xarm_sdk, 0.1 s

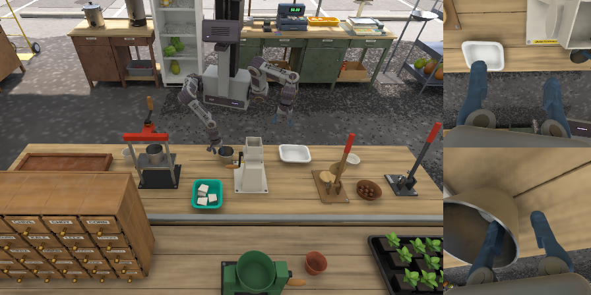R 283 22 58, -1 19 -98, 4 -98 -19, 34. L 309 384 409, 0 0 -100, 0 -100 0, 72. Base. Camera 1444 372 1247, -70 -20 -69, -28 96 1
right.set_servo_cartesian([282.9, 22.4, 58.4, -169.0, 0.0, 2.6])
right.set_gripper_position(401)
left.set_servo_cartesian([309.3, 384.0, 409.0, -180.0, 0.0, 0.0])
left.set_gripper_position(850)
base.move(0.0, 0.0, 0.0)

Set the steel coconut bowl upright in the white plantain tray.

right.set_servo_cartesian([282.9, 22.3, 58.5, -169.0, -0.1, 2.5])
right.set_gripper_position(0)
base.move(0.0, -0.2, 0.0)
